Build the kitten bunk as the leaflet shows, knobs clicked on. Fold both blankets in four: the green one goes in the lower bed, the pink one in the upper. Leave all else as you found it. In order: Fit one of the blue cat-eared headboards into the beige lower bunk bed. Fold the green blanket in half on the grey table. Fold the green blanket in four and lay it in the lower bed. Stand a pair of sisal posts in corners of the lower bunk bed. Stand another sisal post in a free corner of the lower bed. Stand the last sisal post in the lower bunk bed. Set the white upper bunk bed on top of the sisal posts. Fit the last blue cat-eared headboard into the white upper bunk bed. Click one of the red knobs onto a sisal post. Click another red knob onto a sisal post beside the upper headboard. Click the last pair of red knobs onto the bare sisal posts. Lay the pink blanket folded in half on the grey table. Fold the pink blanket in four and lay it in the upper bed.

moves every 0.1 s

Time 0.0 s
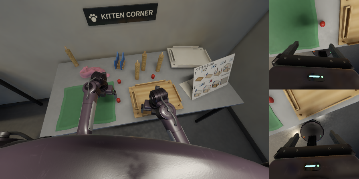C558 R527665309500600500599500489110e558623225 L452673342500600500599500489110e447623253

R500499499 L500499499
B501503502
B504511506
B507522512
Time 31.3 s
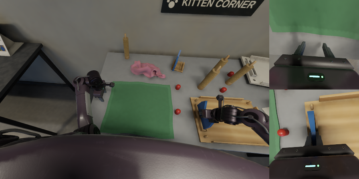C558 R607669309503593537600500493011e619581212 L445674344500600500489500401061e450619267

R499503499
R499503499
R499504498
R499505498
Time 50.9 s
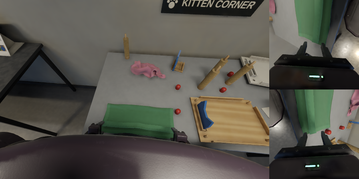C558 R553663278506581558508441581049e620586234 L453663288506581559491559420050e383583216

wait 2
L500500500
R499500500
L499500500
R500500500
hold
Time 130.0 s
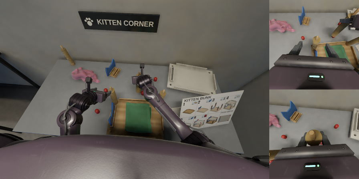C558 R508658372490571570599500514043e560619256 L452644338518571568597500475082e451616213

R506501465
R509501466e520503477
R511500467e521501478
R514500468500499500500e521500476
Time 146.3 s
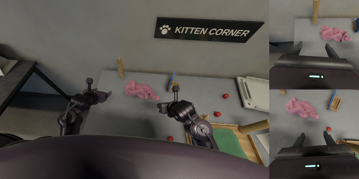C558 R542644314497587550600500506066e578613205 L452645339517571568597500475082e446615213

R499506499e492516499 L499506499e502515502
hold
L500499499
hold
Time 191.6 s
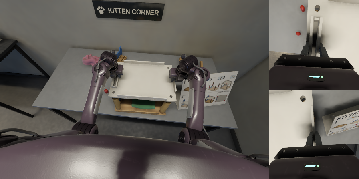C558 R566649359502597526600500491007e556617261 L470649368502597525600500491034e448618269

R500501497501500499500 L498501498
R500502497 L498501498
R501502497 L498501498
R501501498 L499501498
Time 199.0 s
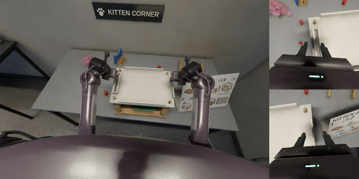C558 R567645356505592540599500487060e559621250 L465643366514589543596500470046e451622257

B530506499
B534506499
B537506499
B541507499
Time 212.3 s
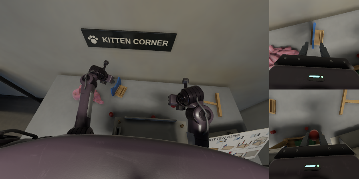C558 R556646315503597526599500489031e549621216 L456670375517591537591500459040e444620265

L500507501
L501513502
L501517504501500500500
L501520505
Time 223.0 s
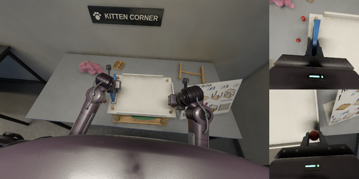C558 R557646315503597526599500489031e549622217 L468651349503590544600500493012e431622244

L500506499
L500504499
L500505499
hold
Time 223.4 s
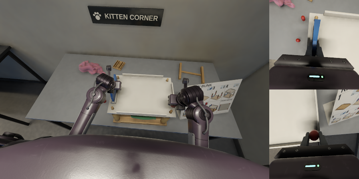C558 R556646316503597526599500489031e549622217 L468652349503590544600500493012e431622244

hold
L500507499
L500508499
L500510498
L500512498
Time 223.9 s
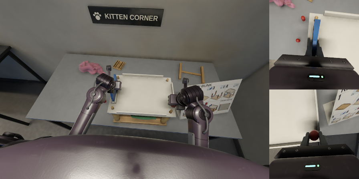C558 R557646316503597526599500489031e549622218 L468652350503590544600500493012e431622245

L500513498
L500514498
hold
L500514498
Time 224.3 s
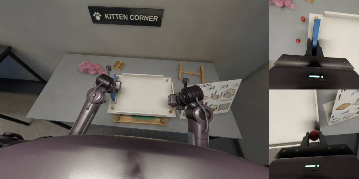C558 R557646316503597526599500489031e549622218 L468652350503589546600500493012e430622245

hold
hold
L500510498497500500510
L500506498497500500521
L500502499
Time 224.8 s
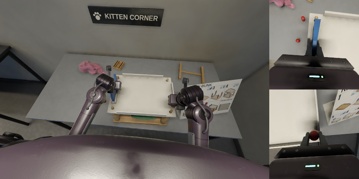C558 R557646316503597526599500489031e549622218 L468652350503589545600500493014e431622244

L500498499
L500494498
hold
hold
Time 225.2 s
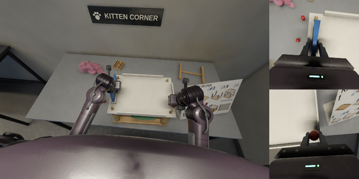C558 R556646315503597526599500489031e548621217 L468652349503590543600500493033e432622243

hold
hold
hold
hold
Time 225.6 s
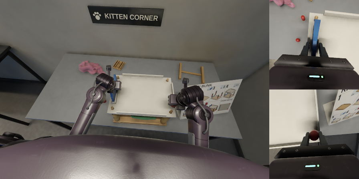C558 R557646315503597526599500489031e548622217 L468652349503590543600500493033e432622244

L500496499
L500492498
L500486498
L500481498
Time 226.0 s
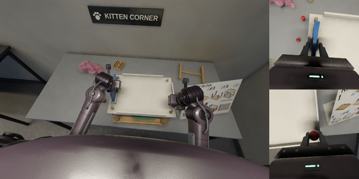C558 R557646315503597526599500489031e549622217 L468648349503590543600500493033e433623244

L498476498
L495474499500501500503
L488479500
L479485500500500501506
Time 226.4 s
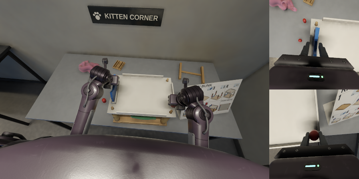C558 R556646315503597526599500489031e548622217 L465638349504590543600500492033e438623245

L471493500499500501500
L465499501498501500504
L464503501498501500500
L466506501498501501504
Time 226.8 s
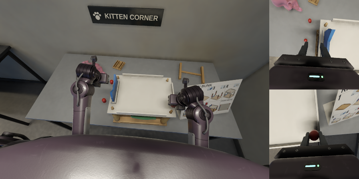C558 R557646315503597526599500489031e549622217 L451637350504591541600500491043e448623244

L470512501498500501500
L474519501498500500503
L479525502498501500500
L484530502498501501504
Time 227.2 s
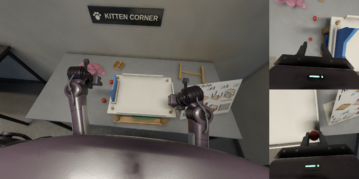C558 R557646315503597526599500489031e549622217 L439646351505593538599499489050e453623246

L487533502498500501500
L488535501498500501500
L490535500
L494535500499500500500
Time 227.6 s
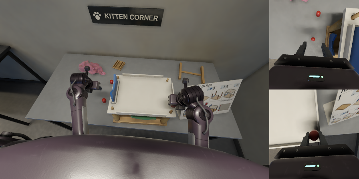C558 R557646315503597526599500489031e549621217 L434661352504594535599500489054e450623245

L497535500
L499536499
L500537499
L500536499
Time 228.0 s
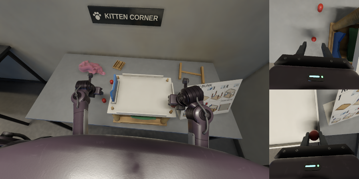C558 R557646315503597526599500489031e549622217 L433678352504594534599500489054e447623244

L500534499
L501533498
L501530499
L500527499
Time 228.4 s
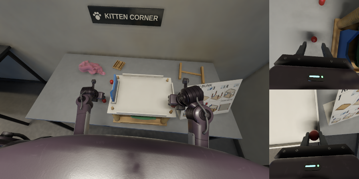C558 R557646315503597526599500489031e549621217 L433693352504594534599500489054e445623246

L500522499
L500517499
L500511499
L500507499
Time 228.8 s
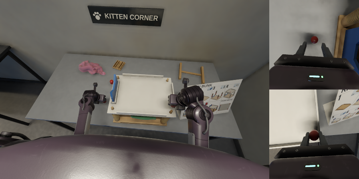C558 R557646315503597526599500489031e549621217 L433702352504594534599500489054e444623248

hold
hold
hold
hold
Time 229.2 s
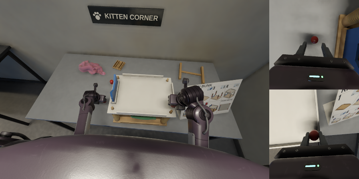C558 R557646315503597526599500489031e549622217 L433703352504594534599500489054e443623248

L501503500
L501507501
L500511503
L501514504500500500497
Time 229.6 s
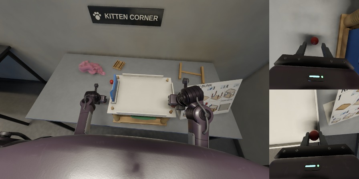C558 R557646315503597526599500489031e549622217 L433707353504594534599500489054e443623250

L501515503
L501514504
L501514503
L501513503
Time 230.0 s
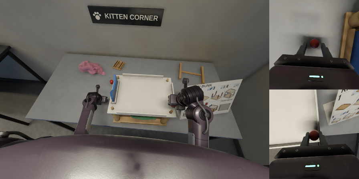C558 R557646315503597526599500489031e549621217 L434714355504594534599500489051e442622255

L501511502
L501507502
L500503500
L500500500
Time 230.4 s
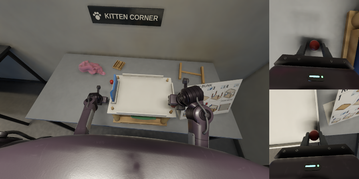C558 R557646315503597526599500489031e549621217 L434717356504594534599500489051e442622258

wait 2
L500499499500500500460
L500499499500500500460
L500499499500500500460
hold
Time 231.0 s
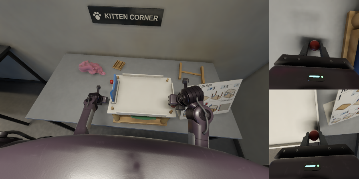C558 R557646315503597526599500489031e549621217 L434717356504594534599500489033e441622258

L501499499500500500463
hold
hold
L500499499
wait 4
Le495499502
Le486499501
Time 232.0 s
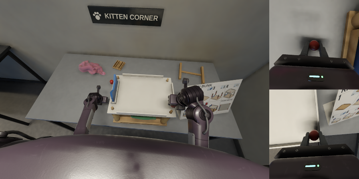C558 R557646315503597526599500489031e549621217 L434717356504594534599500489033e441622258

Le479498502
Le477497503
Le478496505
Le479495506
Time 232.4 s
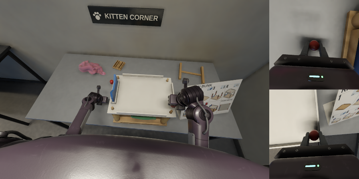C558 R557646315503597526599500489031e549621217 L434717356504594534599500489033e431621259

Le479494507
Le479494508
Le481493510
Le482491511
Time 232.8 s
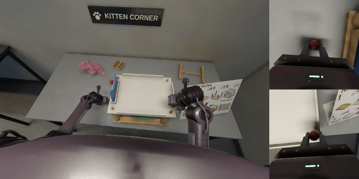C558 R557646315503597526599500489031e549621217 L434717356504594534599500489033e422618262

Le483491512
Le484491512
L501499499e485490513
Le486489514
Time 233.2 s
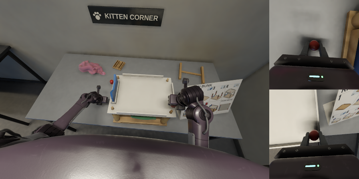C558 R557646315503597526599500489031e549621217 L434717356504594534599500489033e414614266

Le488489514
Le490489515
Le491488515
Le492488515
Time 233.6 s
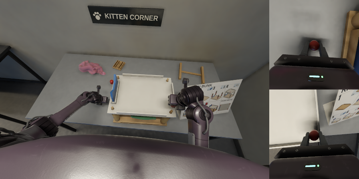C558 R557646315503597526599500489031e549622217 L434717356504594534599500489033e409609272

Le493488515
Le494488515
Le496489515
Le497488515
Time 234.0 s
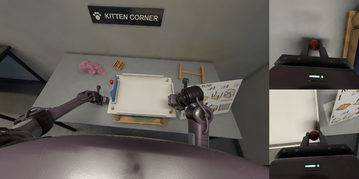C558 R557646315503597526599500489031e549621217 L434717356504594534599500489033e406603278

Le498488516
Le499488516
Le501489515
Le502489515
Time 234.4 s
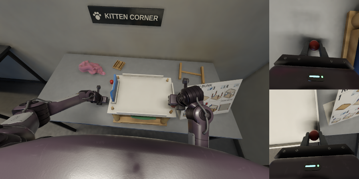C558 R557646315503597526599500489031e549621217 L434717356504594534599500489033e405598285

Le503489515
Le503489515
L500497499
L500494498
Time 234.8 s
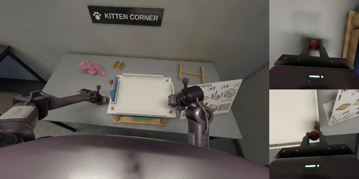C558 R557646315503597526599500489031e549621216 L434716356504594534599500489033e405593290

R500499498 L499489496e493491501
R500500497 L498482495
R501501497 L497476495
R501501497 L498471494
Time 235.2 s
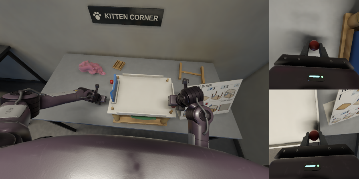C558 R556647315503597526599500489031e549621216 L433709355504594534599500489033e399588289

R501501497 L498467493
R500501497 L497465491
R500501497 L498464489
R501501497 L499464487e481478491
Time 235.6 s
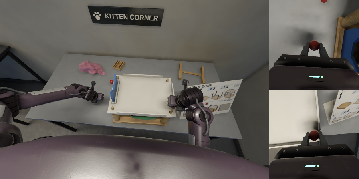C558 R556647314503597526599500489031e549621215 L431694351504594534599500489033e389579284

R501502496 L500464487
R501502496 L500464486
R501501497 L500464486
R501501497 L499464486
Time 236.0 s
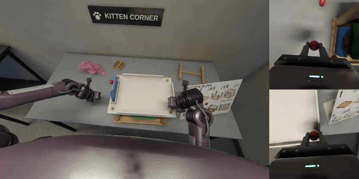C558 R556648313503597526599500489031e550621214 L431678345504594534599500489033e381570279

R500502497 L500464485
R500502497 L500464486
R501501497 L502466485
R501501497 L506469483
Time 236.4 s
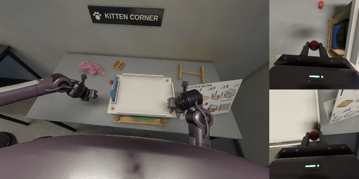C558 R556649312503597526599500489031e550621212 L431662339504594534599500489033e376562272

R501502497 L511473481
R500502496 L515476479
R500501496 L519479478
R501501497 L523483477
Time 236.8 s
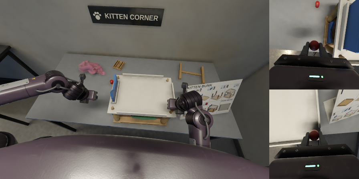C558 R556650311503597526599500489031e551620211 L437652330504594534599500489033e374559269

R501502497 L527487478
R500502497 L529491480e508505518
R500501498 L531495483
R501501498 L532498486
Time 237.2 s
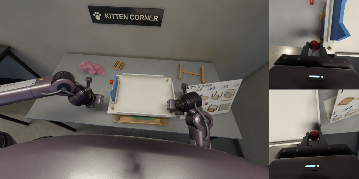C558 R556650311503597526599500489031e552620210 L449648322504594534599500489033e377561276

R501501497 L531501488
R500501497 L529502490
R500501497 L525502492
L521502493
